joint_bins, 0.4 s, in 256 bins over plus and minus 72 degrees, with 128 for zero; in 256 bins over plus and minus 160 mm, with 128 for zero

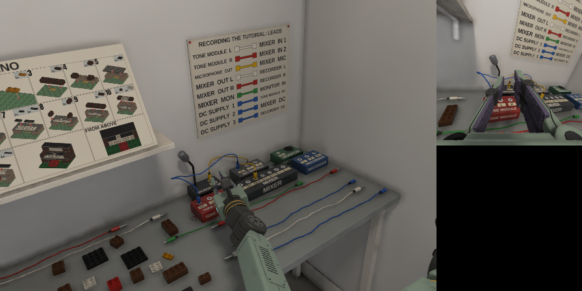R joints -81 92 96 119 35 -11 45, 839 42 190, 88 -48 0, -47 -87 18, 20. Torso joints 579. Base. Camera 226 595 706, 66 -61 -43, -70 -71 -8

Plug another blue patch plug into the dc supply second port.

127 145 123 117 126 175 126 42 128 128 128 128
